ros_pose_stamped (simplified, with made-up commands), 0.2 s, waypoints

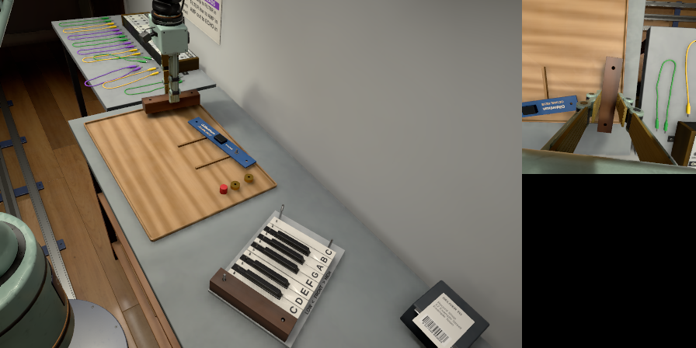R 682 325 80, 1 1 -100, 22 98 1, 37. Base. Camera 142 -604 732, 55 48 -69, 74 -66 13
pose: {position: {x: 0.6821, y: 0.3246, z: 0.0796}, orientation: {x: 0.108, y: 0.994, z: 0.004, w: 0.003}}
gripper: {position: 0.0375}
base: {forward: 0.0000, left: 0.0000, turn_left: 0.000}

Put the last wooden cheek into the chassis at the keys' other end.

pose: {position: {x: 0.6823, y: 0.3122, z: 0.1202}, orientation: {x: 0.117, y: 0.993, z: 0.003, w: 0.000}}
gripper: {position: 0.0278}
base: {forward: 0.0000, left: 0.0001, turn_left: 0.000}
